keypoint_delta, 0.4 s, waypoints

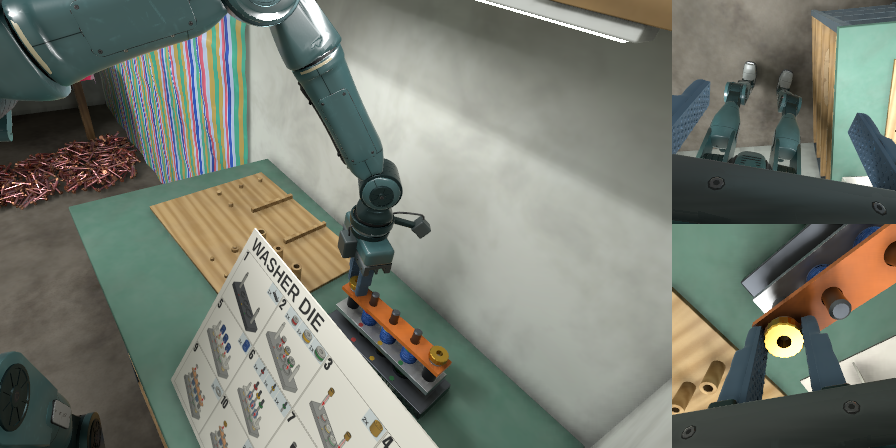R 104 522 505, 0 100 0, 28 0 -96, 28. L -684 199 699, 0 100 0, 94 0 33, 110. Base. Camera 637, 8 62 78, 99 -12 0

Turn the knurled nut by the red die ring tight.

R500500501497500512501500489 L500500500 B500500500
